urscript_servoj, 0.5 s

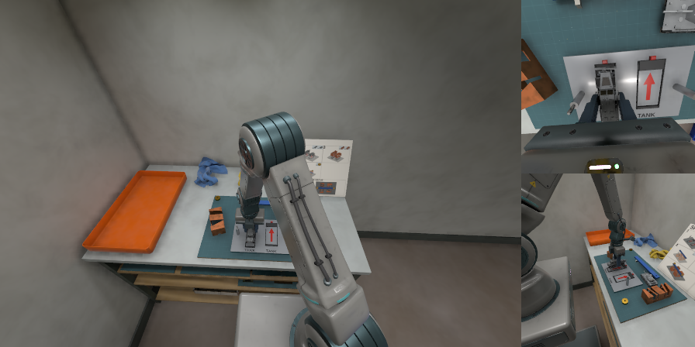R joints -33 39 -5 121 8 21 23, 433 207 864, 0 0 -100, -1 -100 0, 34. Torso joints 578. Base. Camera 6 153 1594, 73 2 -69, 3 -100 0
servoj([-0.5784, 0.6755, -0.0820, 2.1057, 0.1352, 0.3634, 0.3962])
rq_move(175)
set_torso([0.578])
set_base([0.000, 0.000, 0.0000])

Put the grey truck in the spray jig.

servoj([-0.5735, 0.7210, -0.0722, 2.1010, 0.1405, 0.3225, 0.3936])
rq_move(199)
set_base([0.000, 0.000, -0.0001])
